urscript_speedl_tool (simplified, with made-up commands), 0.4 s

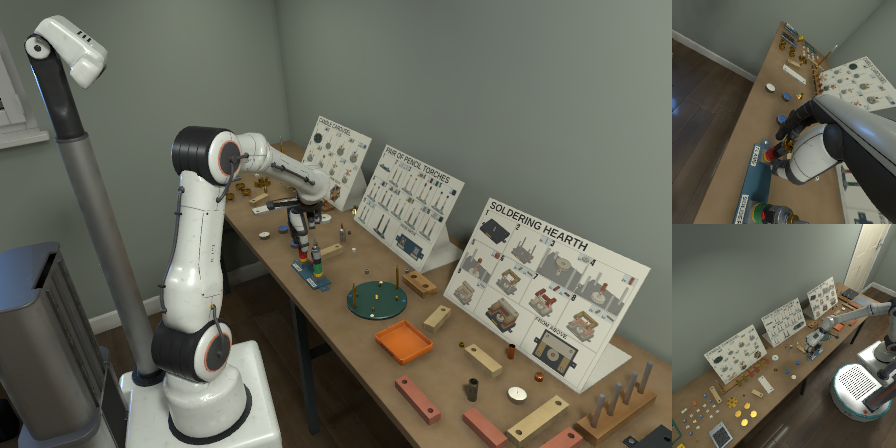R -155 735 1253, 0 100 1, -28 -1 96, 37, tips 21 37 177, 33 95 178, 9 95 178, -14 57 93, -31 57 82. Base. Camera 827, -3 48 88, 100 7 0

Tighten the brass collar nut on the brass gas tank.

speedl(in_tool([0.000, 0.001, -0.009, 0.00, 0.00, 0.00]), a=5)
rq_move(186)
set_thumb([0.000, 0.000, 0.000])
set_index([0.000, 0.000, 0.000])
set_middle([0.000, 0.000, 0.000])
set_ring([0.000, 0.000, 0.000])
set_little([0.001, -0.003, 0.006])
set_base([0.000, 0.000, 0.000])
